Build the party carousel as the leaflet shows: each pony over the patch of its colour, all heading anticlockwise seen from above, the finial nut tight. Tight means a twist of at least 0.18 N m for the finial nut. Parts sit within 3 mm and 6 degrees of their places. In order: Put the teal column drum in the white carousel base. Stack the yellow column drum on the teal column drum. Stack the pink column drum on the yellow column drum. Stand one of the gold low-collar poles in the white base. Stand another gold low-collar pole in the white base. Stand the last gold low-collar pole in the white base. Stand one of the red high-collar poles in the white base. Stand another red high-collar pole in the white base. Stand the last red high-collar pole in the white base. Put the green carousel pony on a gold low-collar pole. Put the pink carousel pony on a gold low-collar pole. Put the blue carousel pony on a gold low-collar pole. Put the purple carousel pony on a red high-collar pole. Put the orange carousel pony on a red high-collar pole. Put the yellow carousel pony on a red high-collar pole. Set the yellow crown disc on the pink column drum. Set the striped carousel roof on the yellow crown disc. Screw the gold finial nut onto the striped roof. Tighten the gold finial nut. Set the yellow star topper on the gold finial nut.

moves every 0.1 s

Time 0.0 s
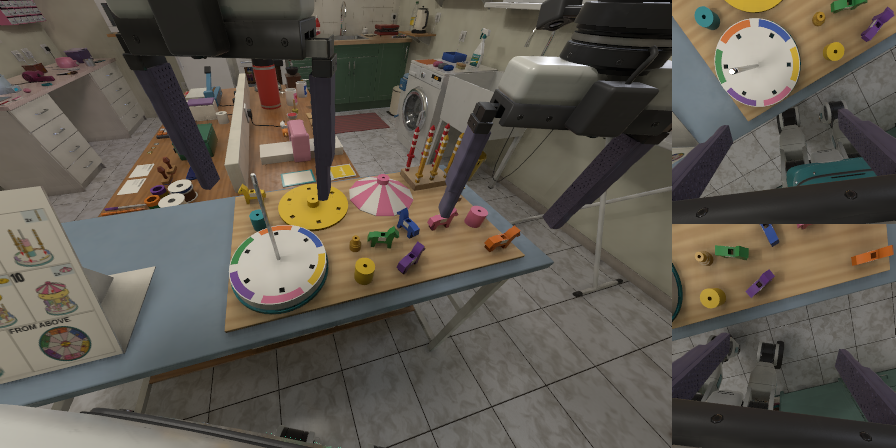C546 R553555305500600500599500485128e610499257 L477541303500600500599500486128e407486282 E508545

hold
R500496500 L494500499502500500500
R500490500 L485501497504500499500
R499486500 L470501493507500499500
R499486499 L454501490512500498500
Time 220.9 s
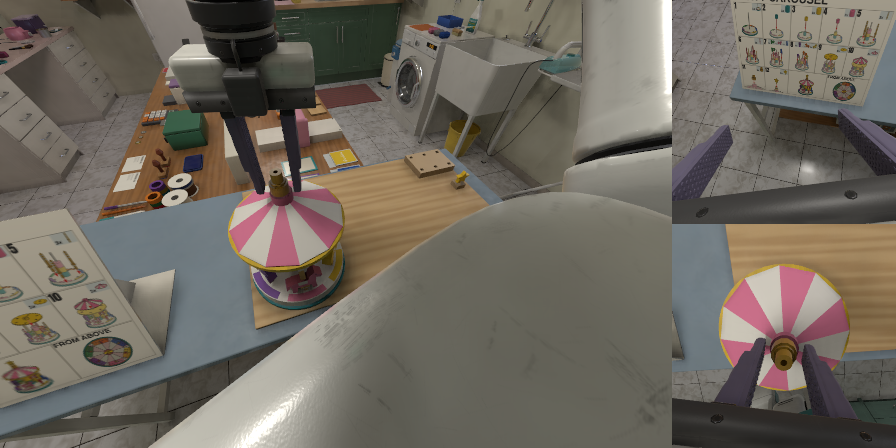C552 R476561315499600500598501521044e551489325 L389540200461576551580500561128e414551124 E463552

R500500500500442500500e498514510
R500501500500442500500
R500500500500442500500e498513508
R500500500500442500500
R500500500500442500500e498512507
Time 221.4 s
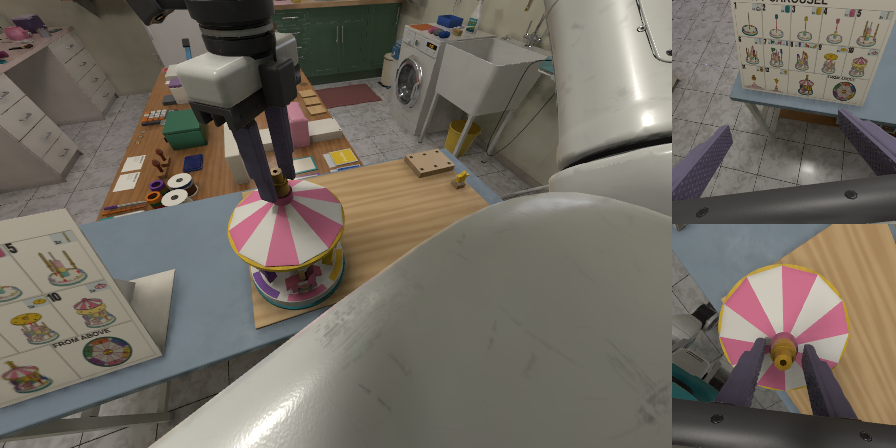C552 R476561315500600500526500596044e550496330 L389540200461576551579500561128e414551124 E463552

R500500500500442500500
R500500500500442500500e497511506
R500501500500442500500
R500500500500442500500e497511505
R500500500500442500500
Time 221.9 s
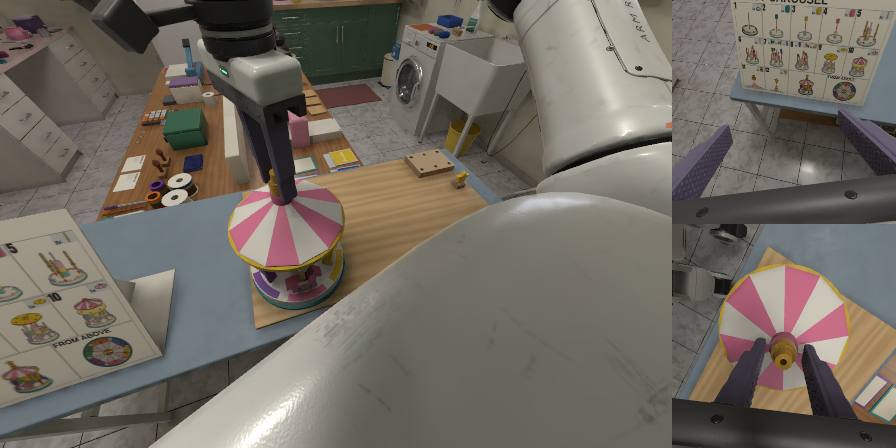C552 R476561315500600499427501568044e548503333 L389540200461576551579500561128e414551124 E463552

R500500500500442500500e497511505
R500500500500442500500
R500500500500442501500e498510504
R500501500500442500500
R500500500500442500500e497509503
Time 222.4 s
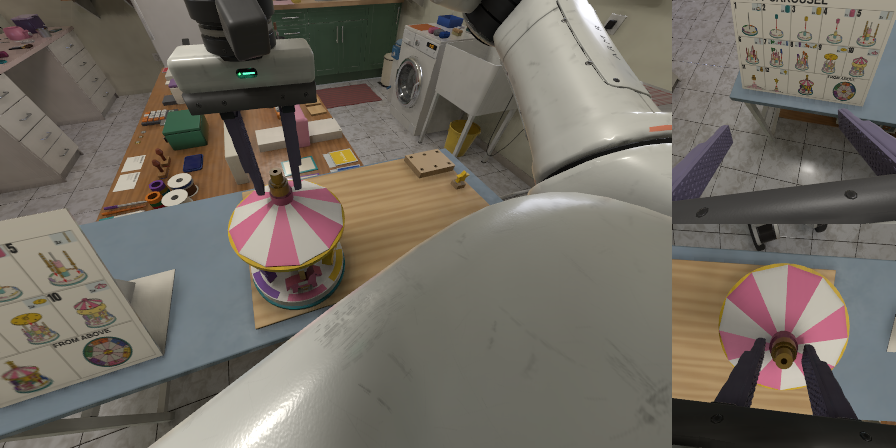C552 R476561315500600500406500466044e546509336 L389540200461576551580500561128e414551124 E463552

R500500500500443500500
R500500500500452500500
R500501500500464500460e499505502
R500500500500480500460
R500500500500493500460
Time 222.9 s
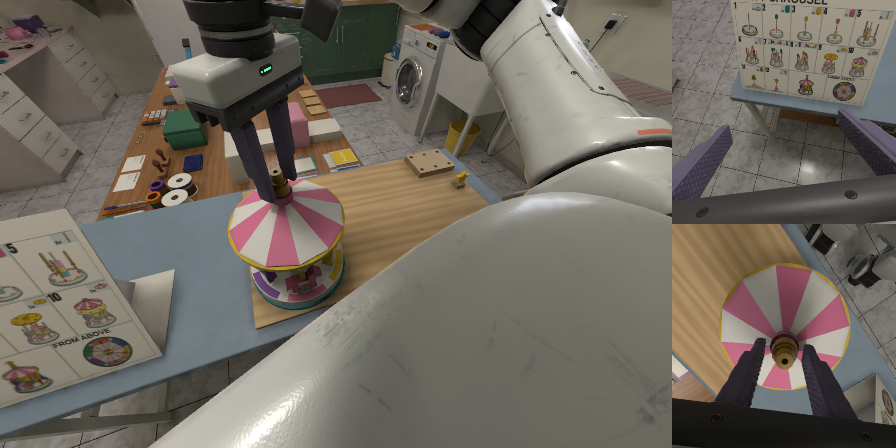C552 R476561315500600500456500410044e545512337 L389540200461576551580500561128e414551124 E463552

hold
R500500500500500500464
hold
R501500500500501500500
R501500500500510500500
R500500500500522500500
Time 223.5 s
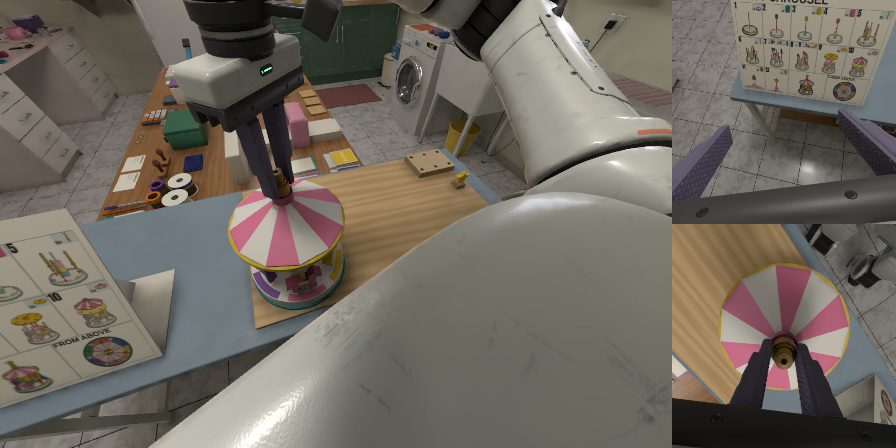C552 R476561315500600500452500412028e545512337 L389540200461576551579500561128e414551124 E463552

R500500500500537500500
R500500500500550500500e504490497
R500500500500557500500
R500500500500558500500
R500500500500558500500e504488495
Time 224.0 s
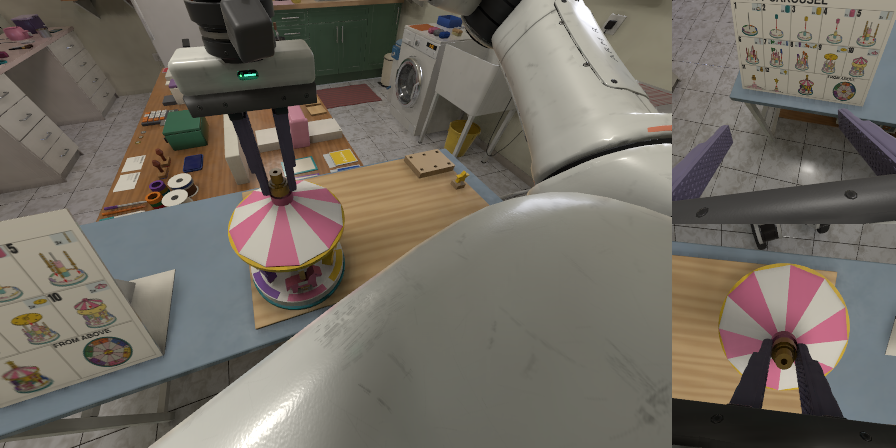C552 R476561315500600500401500484028e546508336 L389540200461576551580500561128e414551124 E463552

R500500500500558500500
R500500500500558500500
R500500500500558499500e502488495
R500500500500558499500
R500500500500558499500e502487494
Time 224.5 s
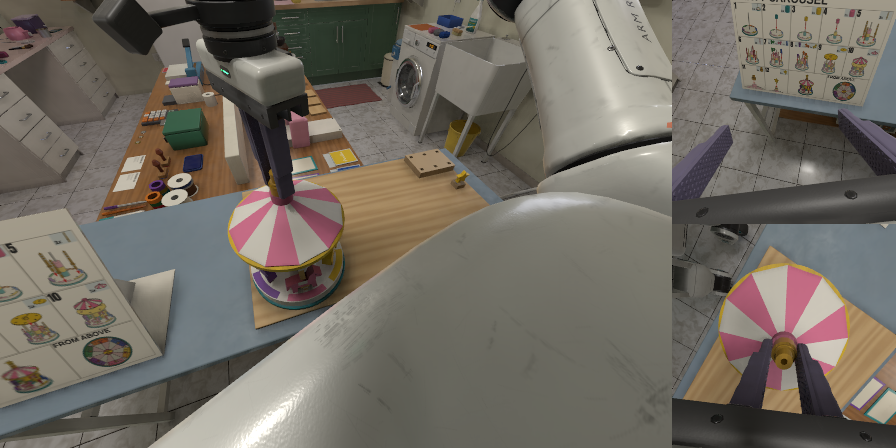C552 R476561315500600500440500580028e548502333 L389540200461576551579500561128e414551124 E463552

R500500500500558499500
R499500500500558499500e502487493
R499500500500558500500
R499500501500558500500e502487492
R499500501500558500500
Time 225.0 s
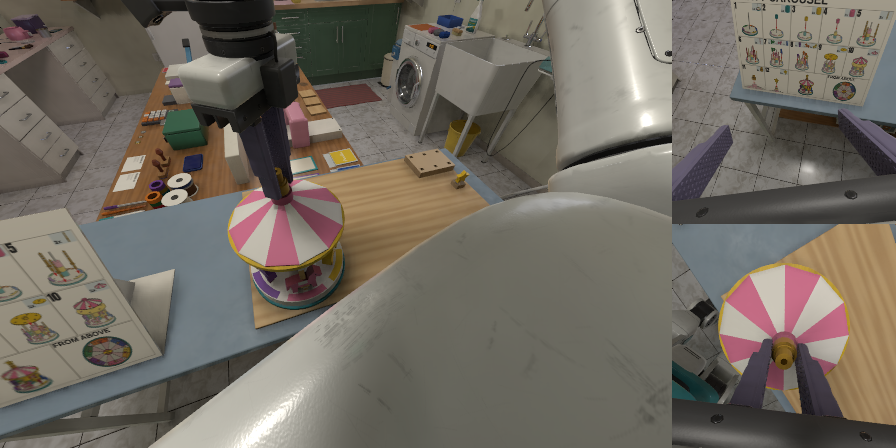C552 R476561314500600500543500590028e550495329 L389539200461576551579500561128e414551124 E463552

R499500501500558500500e501486491
R500500501500558500500
R500500501500559500500e501485490
R500500501500558500500
R500500501500558500500e500484487
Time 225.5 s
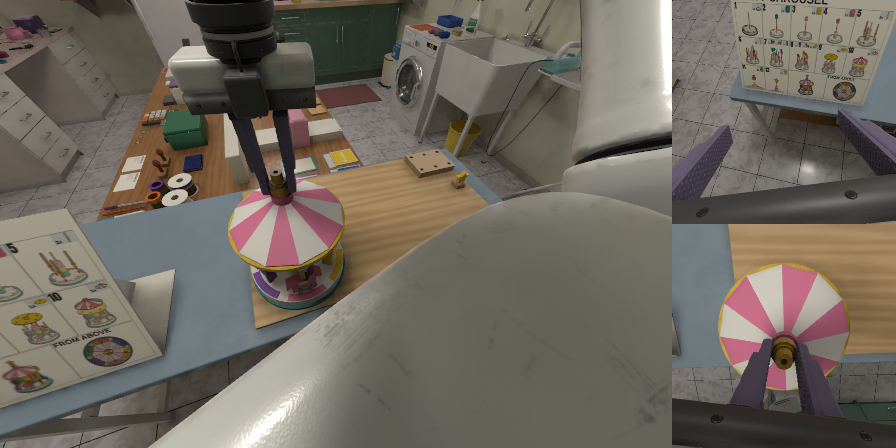C552 R476561314500600500600500503028e550488324 L389540200461576551579500561128e414551124 E463552

R500500501500558500500
R500500501500557500500e499484486
R500500501500548500500
R500500501500536500500
R500500501500521500500
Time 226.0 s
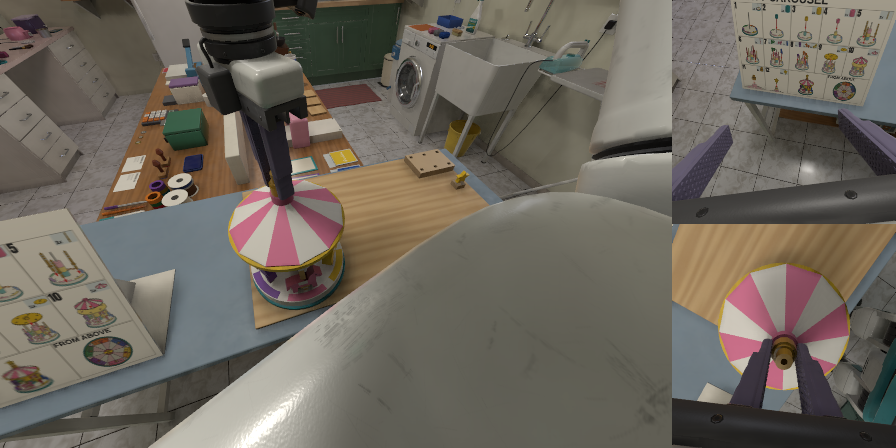C552 R476561315500600500562500422028e550480318 L389540200461576551579500561128e414551124 E463552

R500500501500508500500
hold
hold
R500500501500500500516
hold
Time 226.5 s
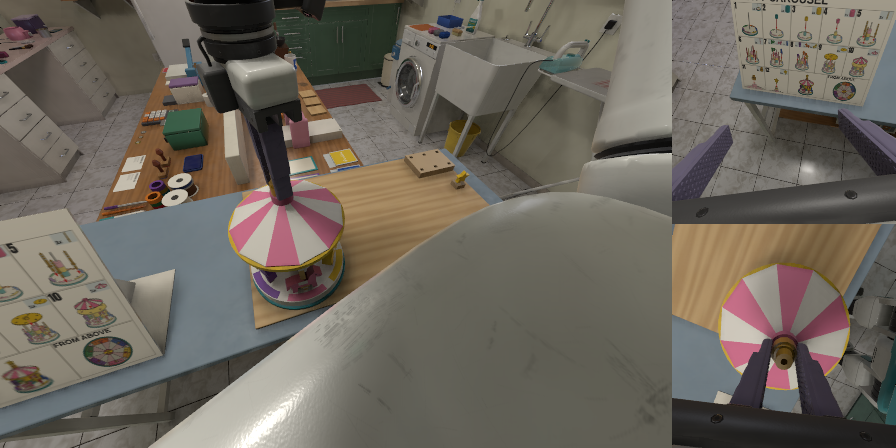C552 R476561315500600500556500417032e550480317 L389540200461576551579500561128e414551124 E463552

hold
hold
R501500500500495499500
R501500500500484500500e500503502
R500500500500470500500
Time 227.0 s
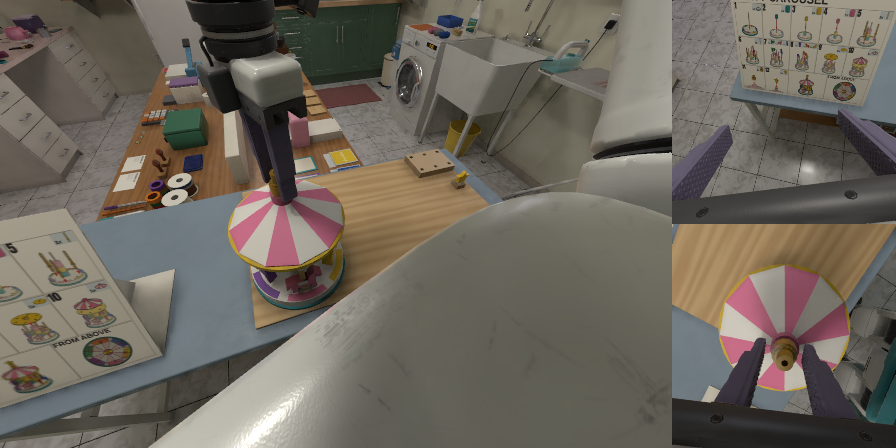C552 R476561315500600500569500427044e550480318 L389540200461576551579500561128e414551124 E463552

R500500499500455500500
R500500500500446500500e501515514
R500501500500443500500
R500500500500442500500e500515512
R500500500500442500500
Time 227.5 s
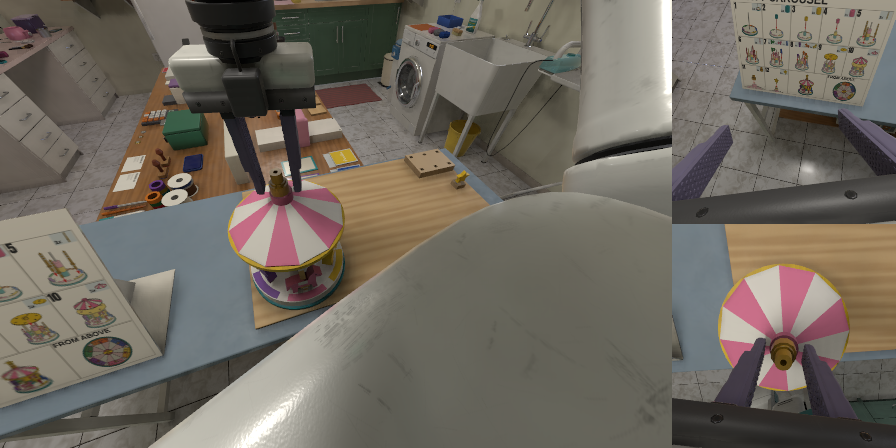C552 R476561315500600500598500521044e550488325 L389540200461576551580500561128e414551124 E463552

R500500500500442500500e499514510
R500500500500442500500
R500500500500442500500e498512508
R500501500500442500500
R500500500500442500500
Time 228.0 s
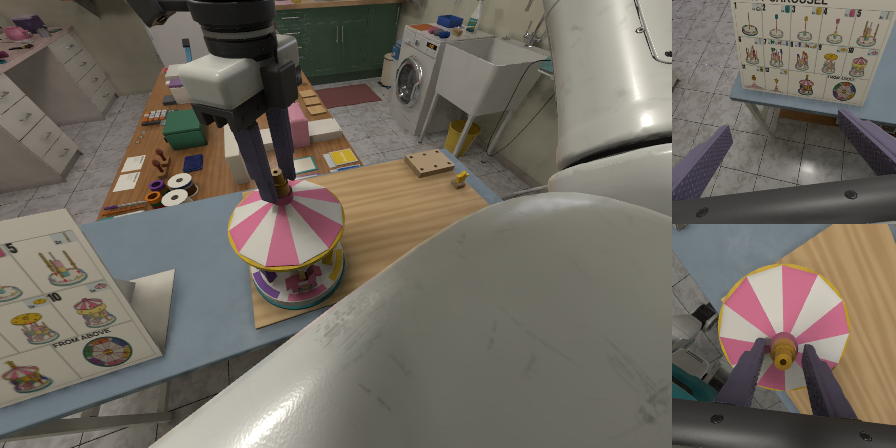C552 R476561315500600500526500596044e550496330 L389540200461576551580500561128e414551124 E463552

R500500500500442500500e496512507
R500500500500442500500
R500500500500442500500e497510505
R500501500500442500500
R500500500500442500500
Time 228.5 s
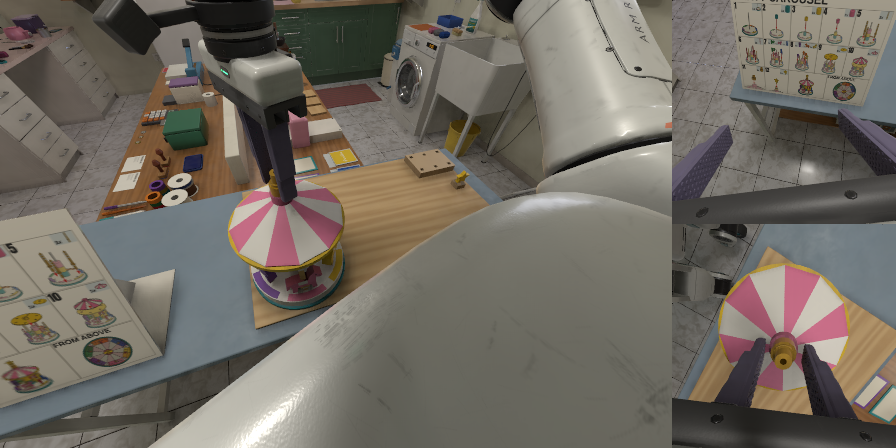C552 R476561315500600499427501568044e548503333 L389540200461576551579500561128e414551124 E463552

R500500500500442500500e497510504
R500500500500442500500
R500500500500442501500
R500500500500442500500e497509504
R500500500500442500500
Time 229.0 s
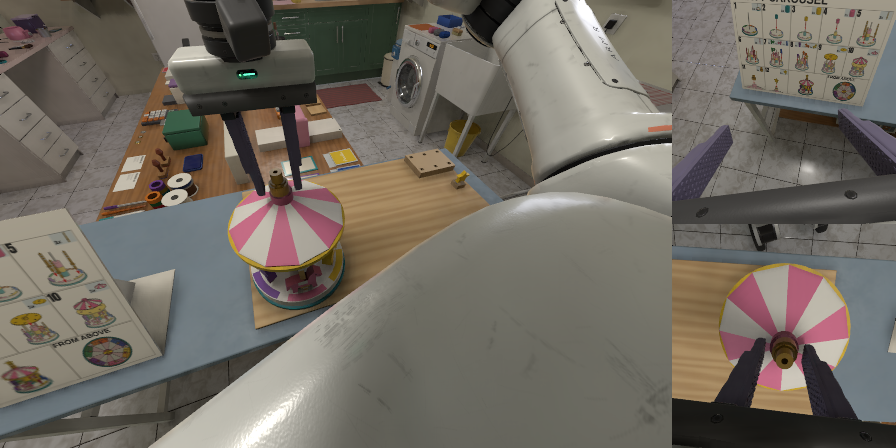C552 R476561315501600500406500466044e546509336 L389540200461576551580500561128e414551124 E463552

R500500500500442500500
R500501500500447501500e498510503
R500501500500458501500
R500500499500472500460
R500500500500486500460
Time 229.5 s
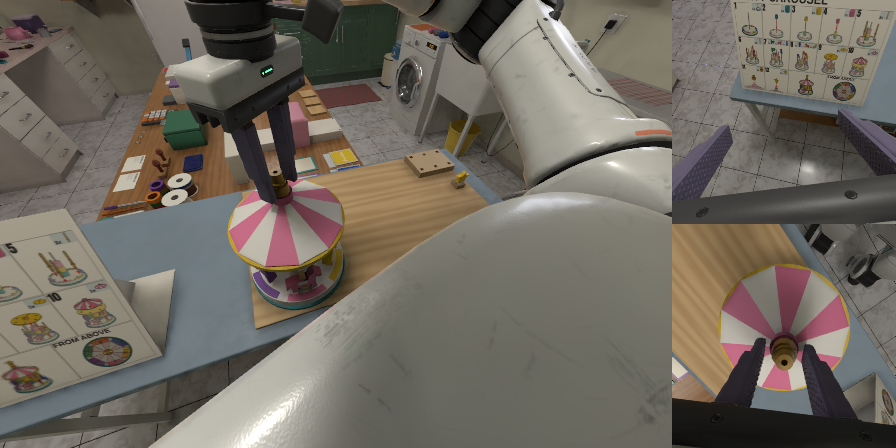C552 R476561315500600500456500410044e545513337 L389540200461576551579500561128e414551124 E463552

R500500500500496500460
R500500500500500500464
hold
hold
R500500500500505500500
R500500500500517500500e502494498
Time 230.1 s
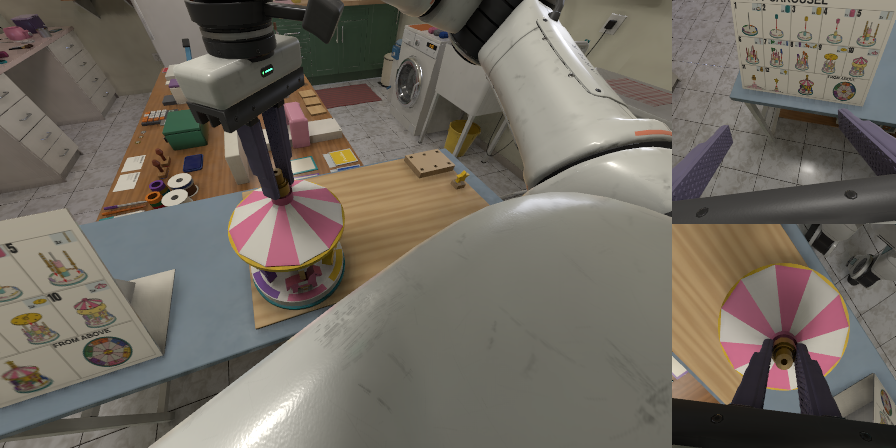C552 R476561315500600500452500412027e545513337 L389540200461576551579500561128e414551124 E463552

R500500500500531499500
R500500500500545499500
R500500500500554499500e503490497
R500500500500557499500
R500500500500558499500e503488496
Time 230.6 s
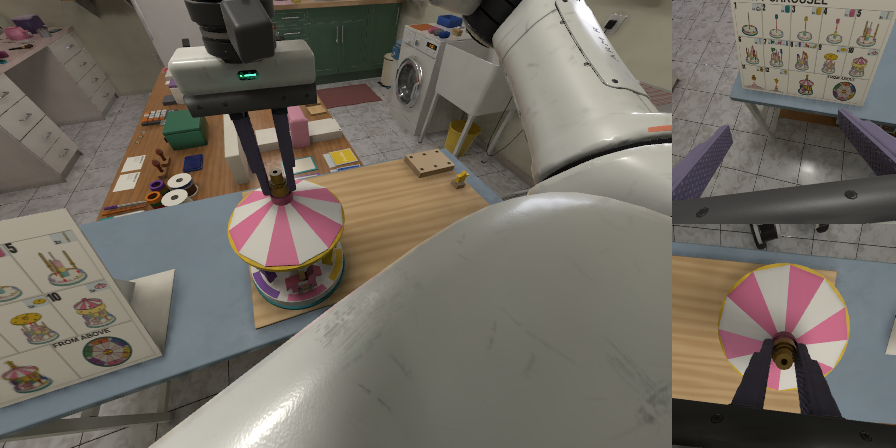C552 R476561315500600500401500485027e546509336 L389539200461576551579500561128e414551124 E463552

R500500500500558499500
R500500500500558499500
R500500500500558499500e503488495
R500500500500558499500
R500500500500558499500e502487494
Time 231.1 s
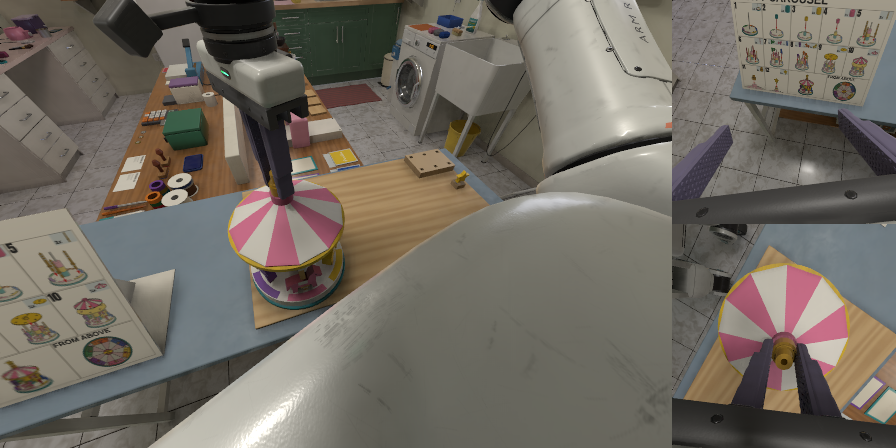C552 R476561315500600500441500580027e548503333 L389540200461576551579500561128e414551124 E463552

R500500500499558500500
R500500500499558500500e502488494
R500500500499554500500
R500500500499543500500
R500500501499530500500
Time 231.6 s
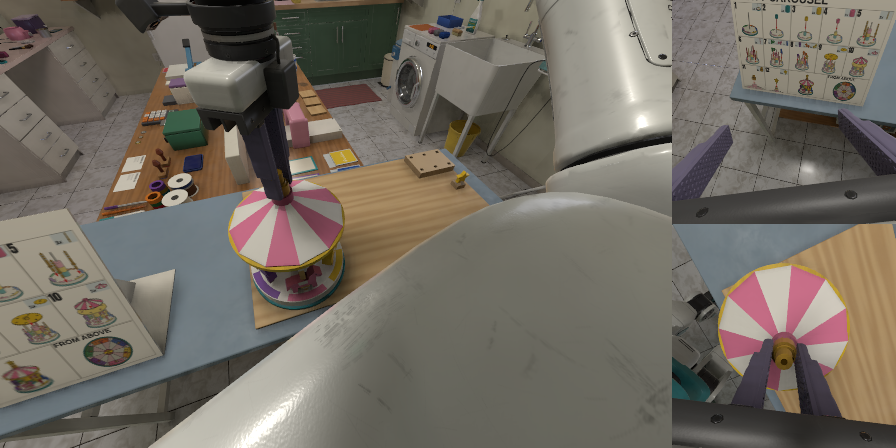C552 R476561315500600500530500596027e550497331 L389540200461576551580500561128e414551124 E463552

R500500501499515500500e500495497
hold
hold
R500500501499509500500
R500500501499519500500
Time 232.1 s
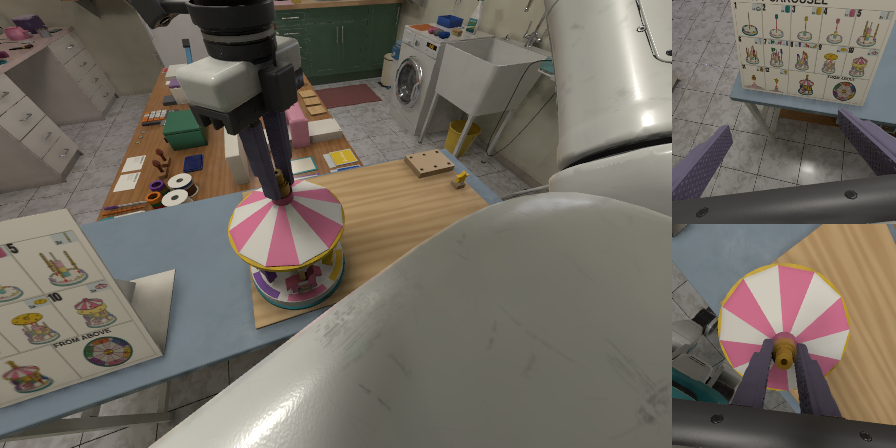C552 R476561315500600500546500589027e550495330 L389540200461576551579500561128e414551124 E463552

R500500501499523500500
R500500501499522500500
R500500501499517500500
R500500501499512500500
R500500501499509500500
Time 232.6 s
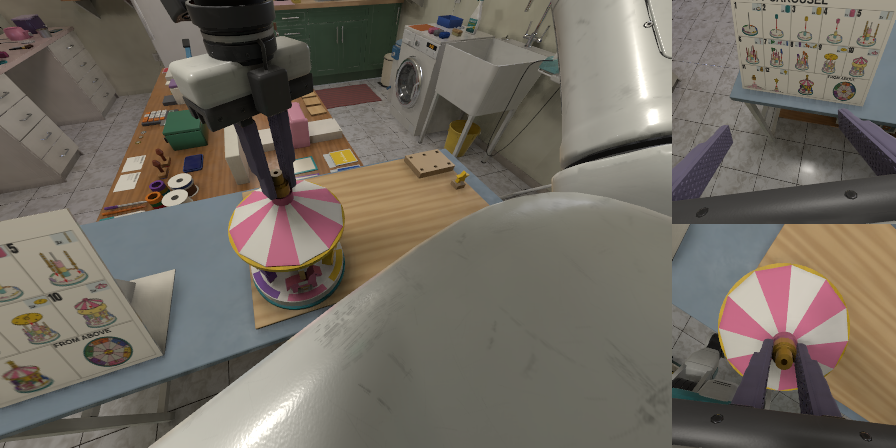C552 R476561315500600500571500571027e550494329 L389540200461576551579500561128e414551124 E463552

R500500501500508500500e501496497
R500500501500508500500
R500500501500510500500
R500500501500515500500
R500500501500520500500
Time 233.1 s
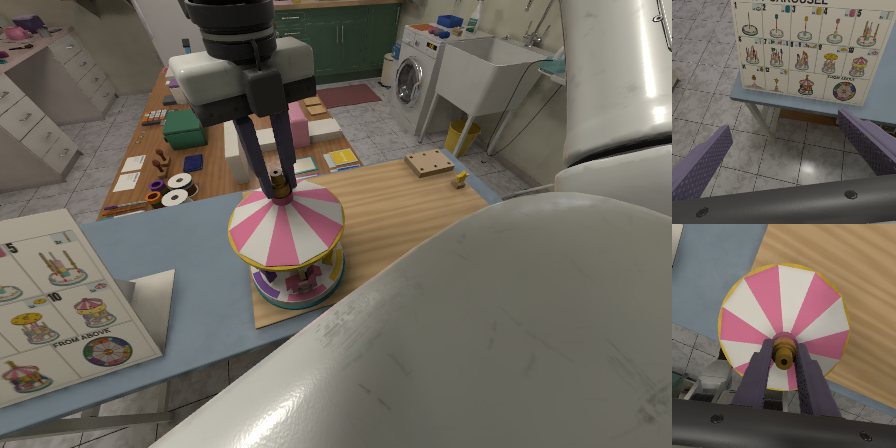C552 R476561315500600500584500555027e550492327 L389540200461576551579500561128e414551124 E463552

R500500501500517500500
R500500501500512500500
R500500500500500500500
hold
hold
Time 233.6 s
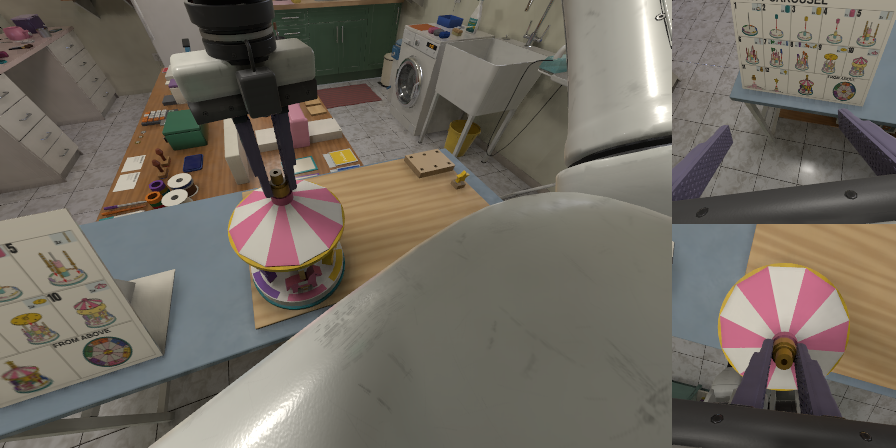C552 R476561314500600500589500546027e550492327 L389540200461576551579500561128e414551124 E463552

R500500500500498500500
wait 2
R500500500500503500500
R500500501500510500500
R500500501500516500500
R500500501500518500500
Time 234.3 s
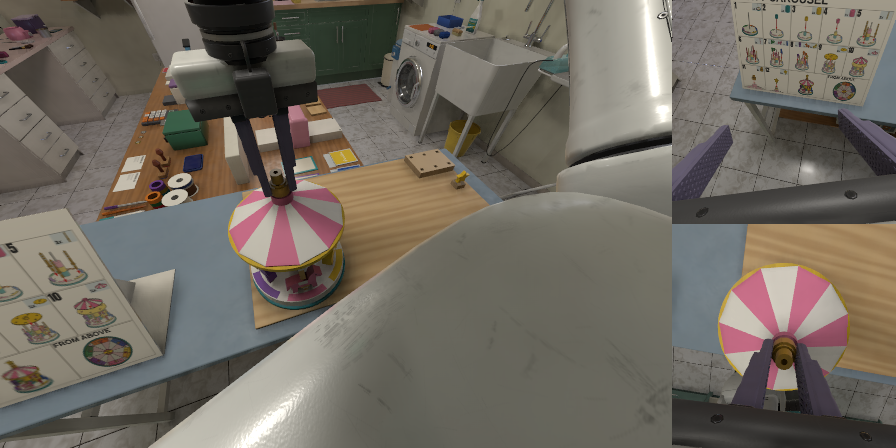C552 R476561315500600500594500533027e550491327 L389540200461576551579500561128e414551124 E463552

R500500501500515500500
R500500501500512500500
R500500501500508500500
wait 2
R500500501500502500517
hold
